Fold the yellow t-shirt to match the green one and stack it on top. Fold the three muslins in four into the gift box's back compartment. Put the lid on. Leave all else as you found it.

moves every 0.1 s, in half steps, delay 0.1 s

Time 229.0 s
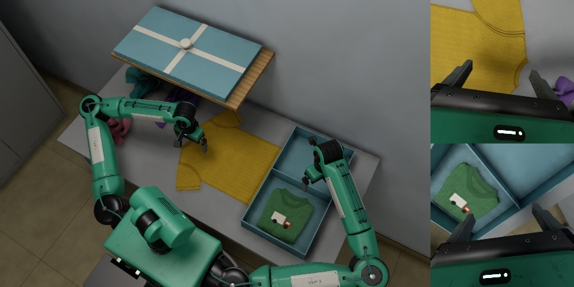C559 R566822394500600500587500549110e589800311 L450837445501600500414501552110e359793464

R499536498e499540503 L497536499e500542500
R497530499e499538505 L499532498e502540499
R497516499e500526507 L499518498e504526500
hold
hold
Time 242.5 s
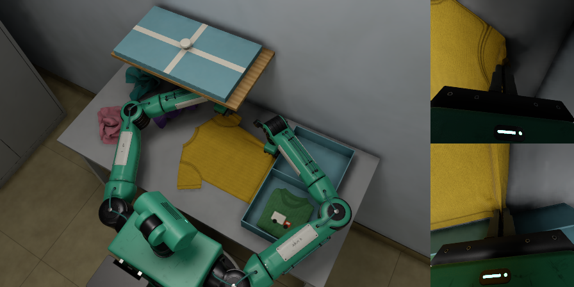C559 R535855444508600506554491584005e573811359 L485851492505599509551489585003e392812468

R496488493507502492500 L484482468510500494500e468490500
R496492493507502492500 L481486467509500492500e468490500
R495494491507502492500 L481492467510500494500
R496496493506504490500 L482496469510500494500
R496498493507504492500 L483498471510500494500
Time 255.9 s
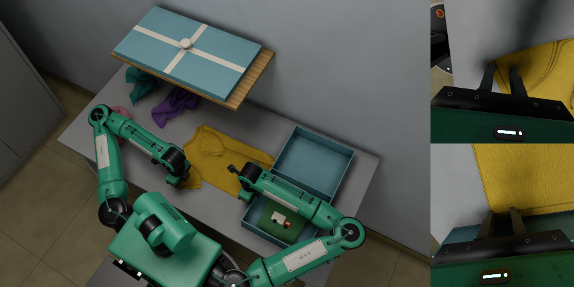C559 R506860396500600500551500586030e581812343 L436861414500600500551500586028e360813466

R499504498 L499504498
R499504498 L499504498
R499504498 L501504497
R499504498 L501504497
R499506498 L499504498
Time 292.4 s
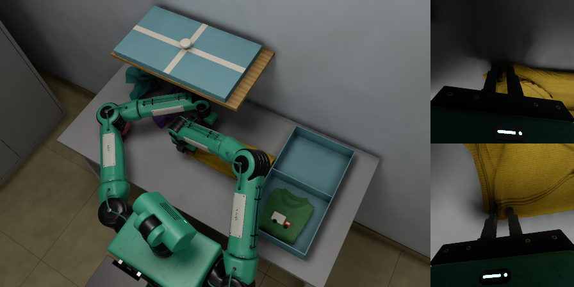C559 R444861451506600505586497448020e506775390 L461861478502600495586496449021e368813467

R502504496500500500490 L502506499500500500490
R502504496500500500490 L502506496500500500490
R502506496500500500494 L502506496501500502492
R502506496500500500494 L501506497501500502494
L499506498500500500495
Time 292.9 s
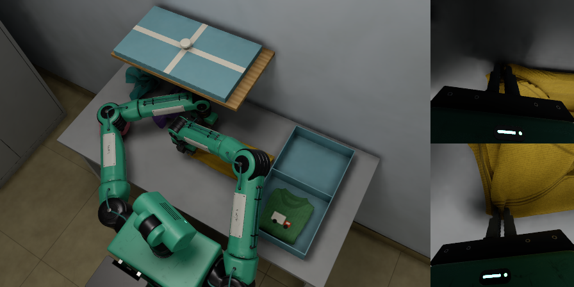C559 R444861451506600505586497448007e506775389 L462861478502600495586496449008e369813467

R501504497
hold
R501506497
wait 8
R501504497
hold
R501506497
hold
hold
hold
hold
hold
hold
hold
R501504497
hold
R501506497
hold
hold
hold
hold
hold
hold
hold
R501504497
hold
R501506497
hold
hold
hold
hold
hold
hold
hold
R501504497
hold
R501506497
hold
hold
hold
hold
hold
hold
hold
R501504497
hold
hold
R496504500 L495504503502502503500
R490502503499500503500 L490502506
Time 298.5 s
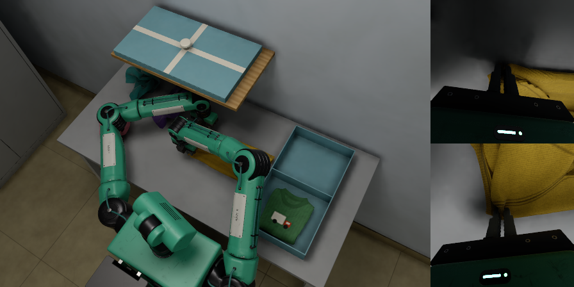C559 R444861451506600505586497448007e506775390 L461861478502600495586496449007e368813467

R482500508500498504500 L483500510501500506500
R476498510 L475498512502500508500
R470496513503500505500 L470496515504500507500
R469494514504500507500 L470494515506500506500
R471492514504500507500 L471492514504500507500
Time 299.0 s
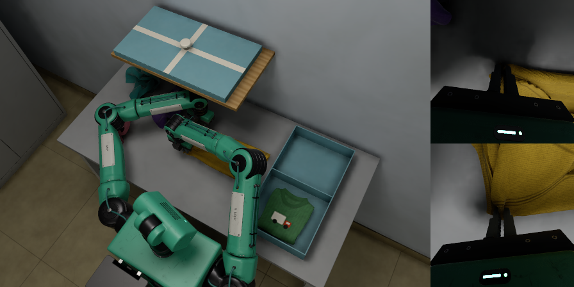C559 R438860454503600506586500449007e503777391 L455861482497600497586501448007e366813467

R473492513504500507500 L473490513504500507500
R475488512504500507500e486504504 L476486514504500507500
R478484510505498509500 L478482510505500509500
R485482506504498507500 L485482506504500507500
R493484504503500505500 L490486503503500505500
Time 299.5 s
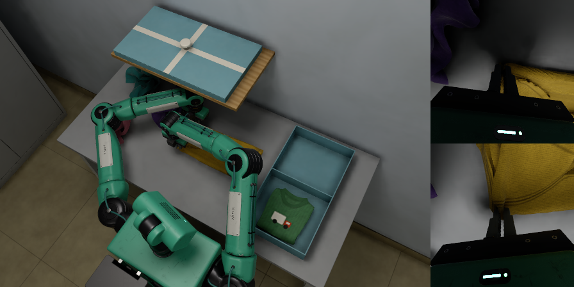C559 R431857458496599509586508450006e500779392 L449858486490600501585509449007e363811466

R497492502 L497492502504500502500
hold
hold
R501498497
R501496497501500502500 L501496497
R501490495502500503500 L502490496502500503500
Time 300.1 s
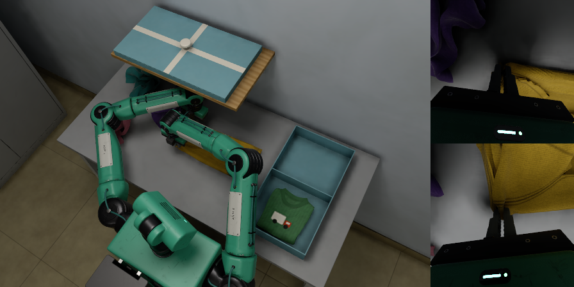C559 R431856459495599510586509450006e500779392 L448857487489599503585511449007e363810466

R505482493505500504500 L505480493503500505500e516482500
R511474491507500508500 L510472489504500507500
R515468489506500510500 L514466487505500509500
R518466487507500512500 L520468486506500510500e537470499
R520468486507500512500 L522468487507500512500e538452494
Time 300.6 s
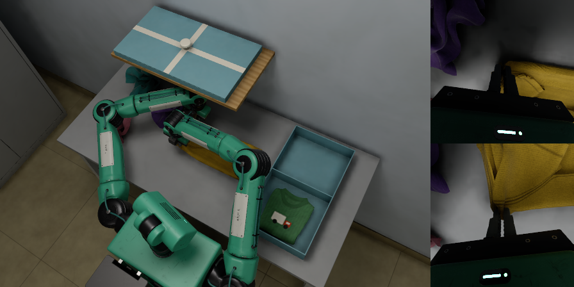C559 R433850457489598515585517450006e506776390 L450851485483598506584518449007e367806466

R525472483507500512500 L525470483507500512500e543446491
R527474482507500512500 L527472482506500510500e544448488
R531476482506500510500 L531476482506500510500e547450486
R533478481506500510500 L533478481506500510500e553450483
R535482480506498510500 L535482480506502510500e554452482
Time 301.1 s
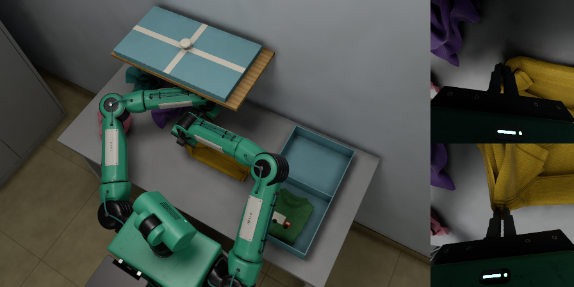C559 R440843453478595521582529452006e520772383 L457844481473596511582529451006e378792463

R535486480506498510500 L535486480508502509500e553456480
R534490478505500509500 L535490480507500508500e551470484
R534492478504500507500 L535490480504500507500e550486490
R536492479503500505500 L535492477503500505500e550484487
R536494479503500505500 L535494477503500505500e552474479
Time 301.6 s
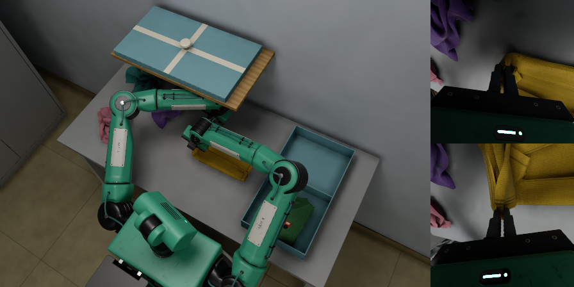C559 R449840448471592526580538454006e534771376 L467841476466593516579538452006e392782459

R537494476503500505500 L536492479504500507500e552478479
R535494477503500505500 L536492479504500507500e552492486
R536496479503500505500 L536496479505500504500e550500490
R536500479503500505500 L535498477505500504500e547502489
R535502477503500505500 L535500477503500505500e547504489
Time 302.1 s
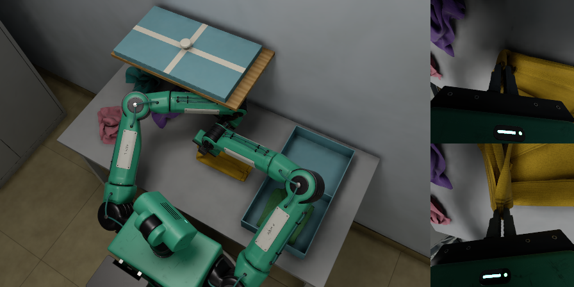C559 R459840442466590528578544455006e545771368 L477840470461590519577544453006e404777454

R535502477 L535502477e545506490
R535504480501500502500 L535506480501500502500e544508488
R534508478502498503500 L535508480502500503500
R534510478e533514474 L535510480
R534510478502500503500e532510472 L535510477504500502500
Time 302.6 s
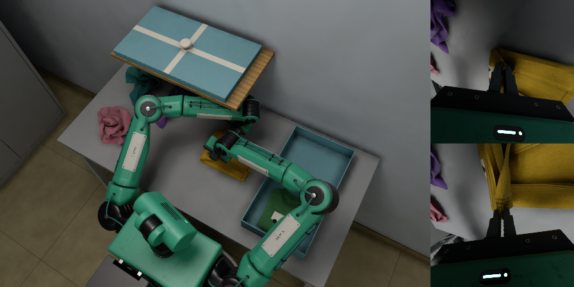C559 R469842437463588530577547456006e555775360 L486842465458588520575547454006e416778451

R534510478 L532510479504500502500
R535512480501500502500 L532512479
R533514481501500502500 L533514481501500502500
R533514481501500502500 L533514481
R532516479 L532516479
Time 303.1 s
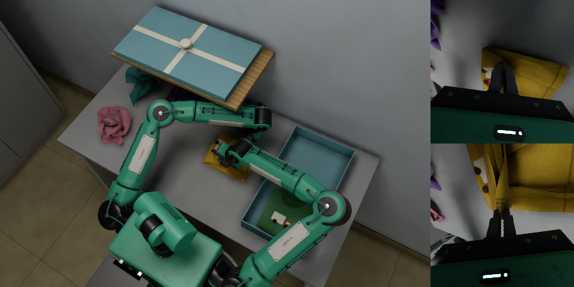C559 R478845432461587531575549457006e564778352 L496846459456587522574549455006e427781447

R530518480501500502500 L532518479501502502500e541516483
R528520481 L529518483e540516481
R530520480e520514475 L529520483e537518483
R527522482 L527522482
R523520484 L523520484
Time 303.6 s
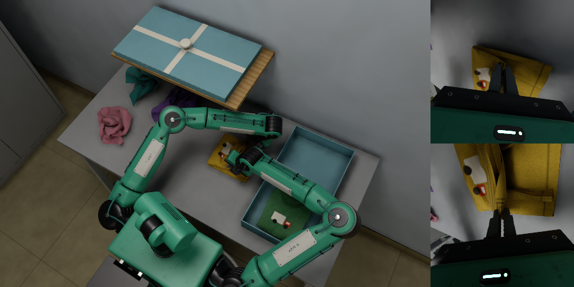C559 R487851426460586532575551457006e571782344 L505851454455586523573550454006e436785443

R517518490 L516518488
R512514493 L512512493
L505506497
hold
R497498499
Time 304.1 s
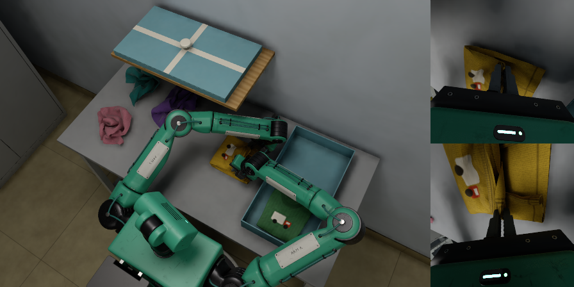C559 R491855424460586532575551457006e574785341 L509855452455586522574550454006e441789441

hold
L497498499
hold
L496498500
R496498500 L494498501
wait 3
R502500496495500491500 L504500495498498492500
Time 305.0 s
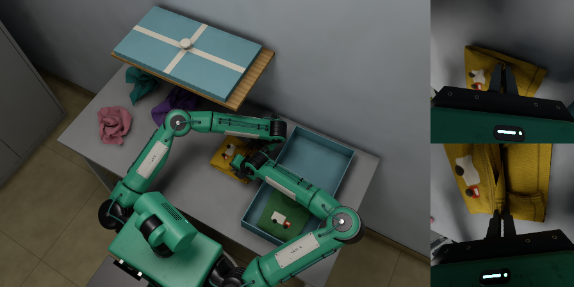C559 R491855425460586532575550457006e574785341 L508855452455587522574550454006e441788442

R508502493490500483500 L508502493493498483500
R508502493489500481500 L508502493489500481500
R506502494489500481500 L506502494489500481500
R506502494488500479500 L508502493489500481500e476504519
R506502494488502479500 L506502494488500479500e473504521
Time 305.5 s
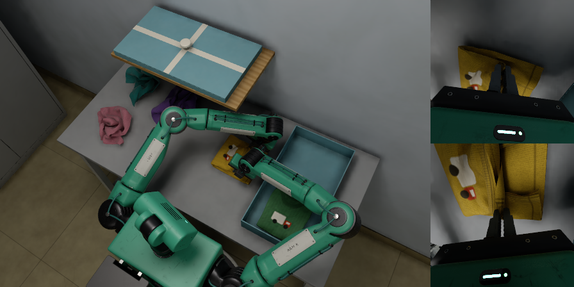C559 R493855423472593525581537454006e570780345 L510856451466593516579537452006e436789445

R504500495488502479500 L504500495488498479500e469506523
R502500496488500479515 L502500496488498479515
R501500497489500481500 L501498497488500479500
R499498498489500481530e461474528 L498498501489500481523
R497494499488500479500 L497496499489500481500
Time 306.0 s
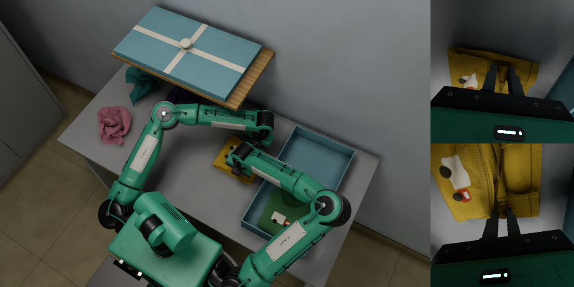C559 R494856423490598514585516450021e561773351 L512856450484599505585516450021e427790451

R497494499488500479513 L497496499488500479513
R497496499489502481500 L497496499488500479500
R499498498489502481513 L499496498489500481514e464512518
R499496498489500481500 L499496498489498481500
R499494498489500481500 L499494498489498481500
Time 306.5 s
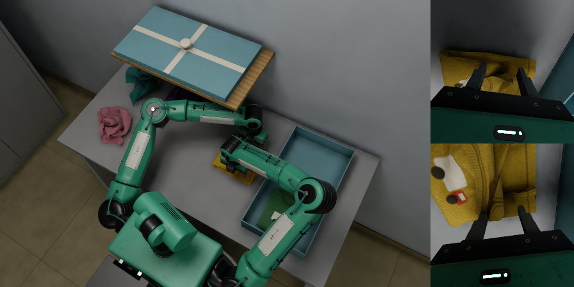C559 R494855423508600503586495448062e550767359 L512856450503600494586495449063e417793457

R497496499493500488500 L497496499493500488500
hold
hold
hold
hold
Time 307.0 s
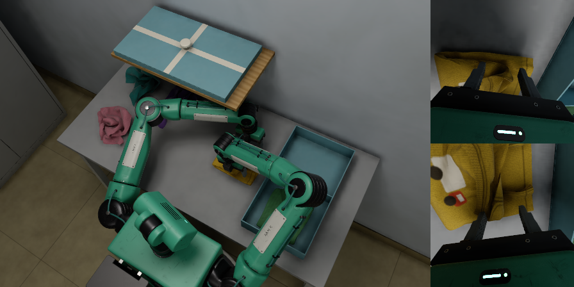C559 R494854423517599498585484449062e545765362 L512855450512599489585485450063e412795460

hold
R504500495501500497500 L505500497499500498500
R511502491500500496500 L510502494
R516502488497500495500 L515502489498500497500
R521502485497500495496 L520502486497500495495
R524502486497500495500e507496492 L523502484497500495500
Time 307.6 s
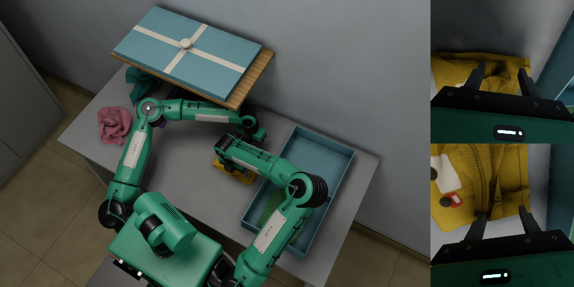C559 R496855421519598497584482449062e545765362 L514856449513598488585483450063e413796460

R526500485497502495494 L525500483497500495494
R525498483 L525498483499500494500
R525498483498500497492 L525498483500500496492e521502492
R525498483 L527498482498500497500e524502490
R525498483498500497491 L525498483498500497490e525506492
